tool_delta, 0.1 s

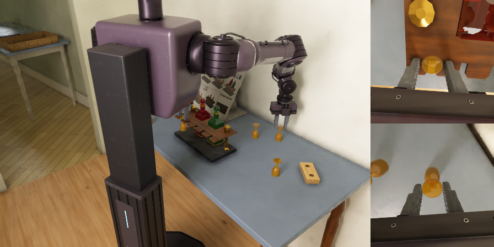R 437 702 1209, 0 100 0, 100 0 -3, 33. L -28 657 1253, -1 100 -1, 57 0 -82, 42. Base. Camera 780, -1 49 87, 100 3 0

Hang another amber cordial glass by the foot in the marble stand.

R499498496500500500467 L499498495500500500506 B500500500
